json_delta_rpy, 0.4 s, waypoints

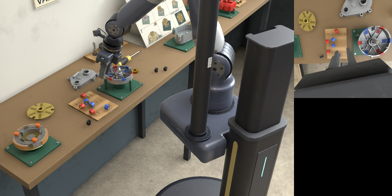R 367 297 139, 24 20 -95, 58 -81 -3, 25. Base. Camera -786 745 894, 71 -39 -58, -49 -87 -1

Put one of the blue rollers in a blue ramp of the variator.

{"arm": {"position": {"x": -19.1, "y": 60.3, "z": -82.6}, "rotation": {"roll": -0.6, "pitch": -1.7, "yaw": 1.1}}, "base": {"forward": 0.1, "left": -0.1, "turn_left": 0.0}}
